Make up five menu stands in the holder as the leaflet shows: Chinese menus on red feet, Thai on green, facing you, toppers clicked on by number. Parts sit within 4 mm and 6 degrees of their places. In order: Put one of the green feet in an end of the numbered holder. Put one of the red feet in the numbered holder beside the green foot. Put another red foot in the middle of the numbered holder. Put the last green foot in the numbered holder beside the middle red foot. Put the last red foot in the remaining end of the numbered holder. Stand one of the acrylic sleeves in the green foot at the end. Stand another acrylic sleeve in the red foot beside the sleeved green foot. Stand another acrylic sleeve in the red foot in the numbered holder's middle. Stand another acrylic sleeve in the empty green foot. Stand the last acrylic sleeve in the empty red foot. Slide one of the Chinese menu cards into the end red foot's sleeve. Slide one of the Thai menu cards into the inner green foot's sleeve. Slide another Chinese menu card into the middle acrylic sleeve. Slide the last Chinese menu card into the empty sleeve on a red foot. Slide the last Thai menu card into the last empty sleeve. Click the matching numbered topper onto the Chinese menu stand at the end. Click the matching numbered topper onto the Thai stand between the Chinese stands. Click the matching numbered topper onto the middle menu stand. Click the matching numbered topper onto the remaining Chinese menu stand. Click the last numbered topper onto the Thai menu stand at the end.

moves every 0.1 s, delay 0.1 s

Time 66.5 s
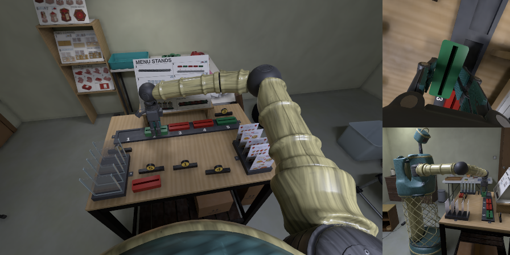C544 R452656412500600499486501599049e566571382 E481544

R489504525
R491508520501500500500
R495512511
R498514504
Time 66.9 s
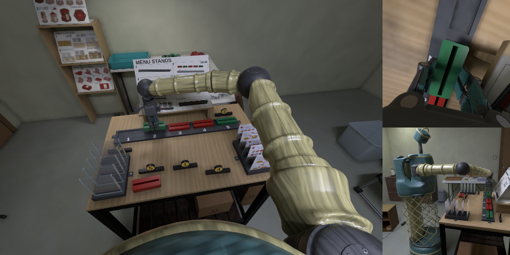C544 R447658422500600499484501599049e558573383 E481544

R499510500
R500505499
hold
hold
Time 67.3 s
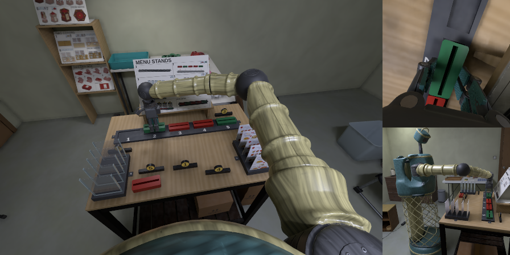C544 R447662423500600500484500599049e556575383 E481544

hold
R499501500506500499500
R499502499510499498500
R499503498508499498500
R498504498
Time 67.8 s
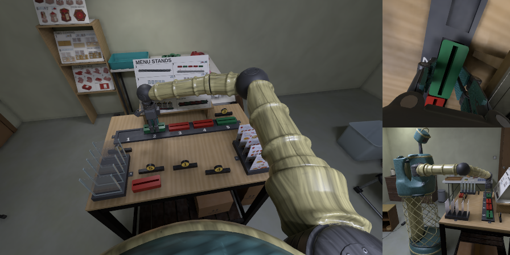C544 R447663423501600506483495598049e556574383 E481544

R498505498
R498504497
R498503497498500500500
R499503498496500501500
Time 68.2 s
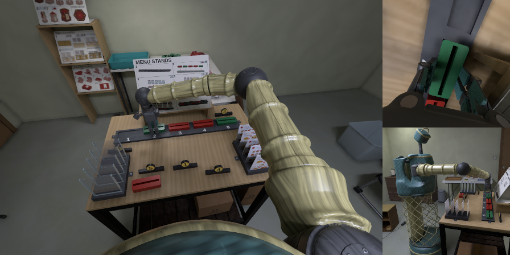C544 R446665422502599510483490598049e555574383 E481544

R500504501494500502500
R501505502493500502500
R501504501495500501500
hold
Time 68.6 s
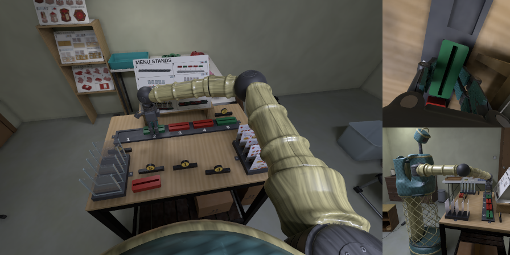C544 R446666422500600502483498599049e555577383 E481544

hold
R500500500500500500500
hold
hold
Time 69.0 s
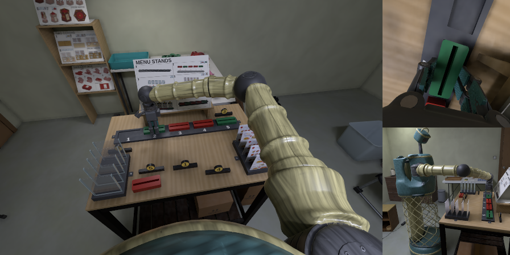C544 R446667422500600500483500599049e555577383 E481544

hold
R500500500500500500510
R500500500500500500507
hold
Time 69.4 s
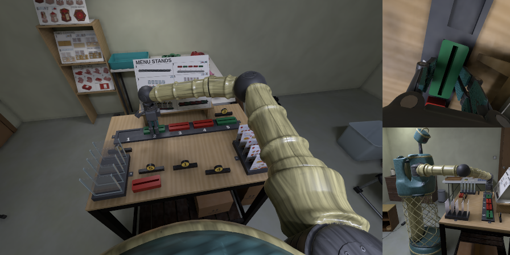C544 R447667422500600500483500599053e555577383 E481544

hold
hold
R499495500
R499490499501500500500
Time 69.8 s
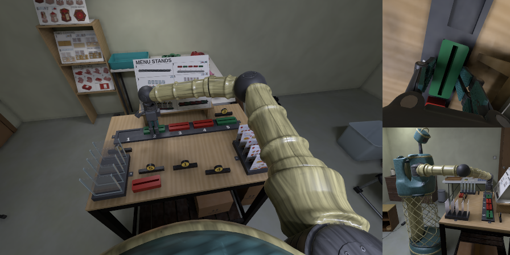C544 R447666422500600500483500599056e555577383 E481544

R500485497
R501481495
R501479487
R501481477500500500503
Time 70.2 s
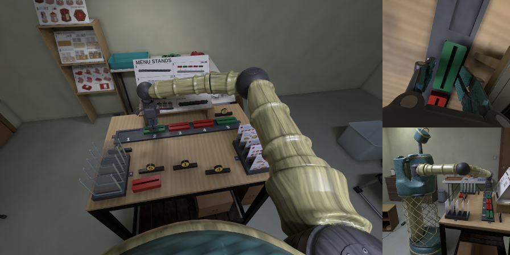C544 R447659421500600501483499599056e557574383 E481544

R502487463
R503493450499499499509
R503496443e511496499
R503498441499498500506
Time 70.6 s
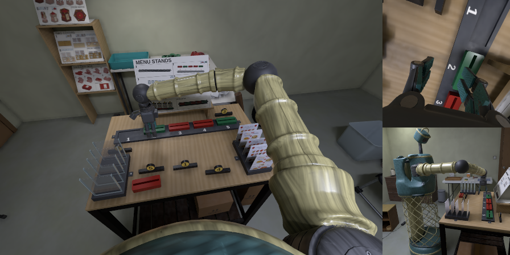C544 R447654406500600501483499598066e561568382 E481544

R503498440
R504498440499498500506
R503497440e502498500
R503497441499498499500
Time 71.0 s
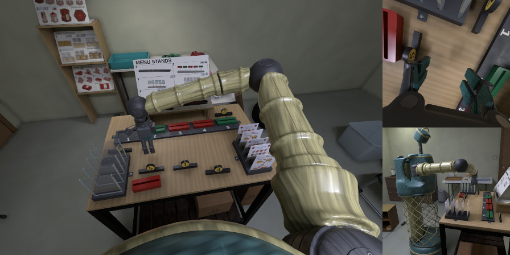C544 R449654380500600501480499598078e565566382 E481544

R503498445
R502498449499499500500
R502498454499499500500
R502499460e493502501
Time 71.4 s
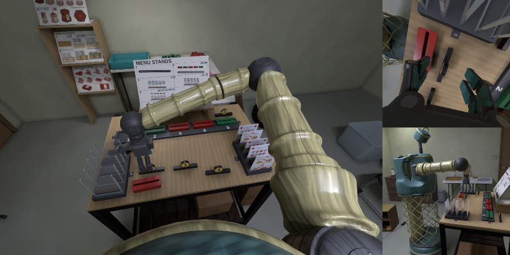C544 R450653353500600501478499597078e563565382 E481544

R502501466
R502504472
R501507482
R500511490
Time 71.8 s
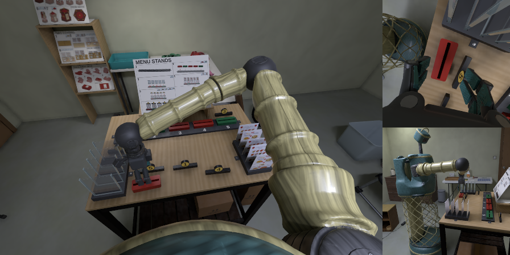C544 R451653339500600501477499597078e559564382 E481544

R499509496
R499505499
R500502500
hold
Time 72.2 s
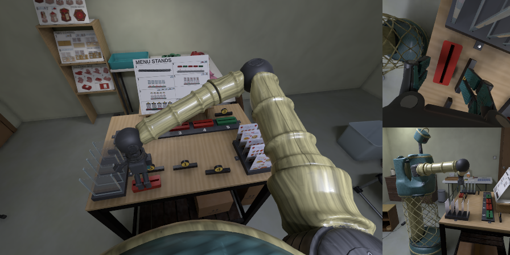C544 R451656338500600501477499597078e557566382 E481544

hold
R499507499500500500496
R499515499500500500494
R500523500
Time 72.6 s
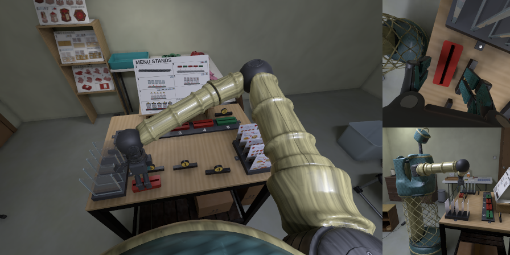C544 R451659337500600500477500597072e557567382 E481544

R500526500e497520501
R500520500e499516501
R500511500
hold
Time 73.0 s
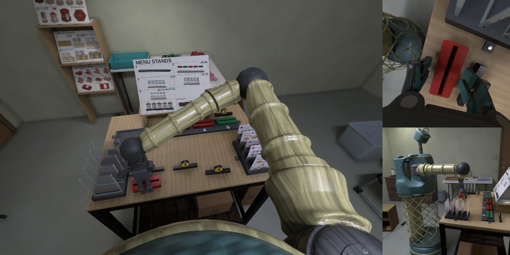C544 R451669338500600500477500597072e556574383 E481544

hold
R500500500
hold
R500500500500501500464
